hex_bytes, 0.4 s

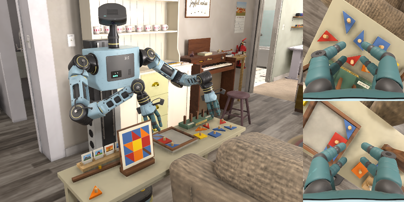R 20 508 1123, 38 92 -8, -23 1 -97, 30, tips 19 -23 131, 19 24 131, -19 23 131, -19 -23 131. L 374 532 1379, 34 93 -11, -30 0 -95, 31, tips 19 24 131, 19 -23 131, -19 -23 131, -19 23 131. Base. Camera 1407, 0 31 95, 100 0 0

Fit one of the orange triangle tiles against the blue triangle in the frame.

47EA5E6827637FE9A1B9E8008008008008008008008008008008008007FD8037FA800800800BA4800800800800800800800800800800800800800800800
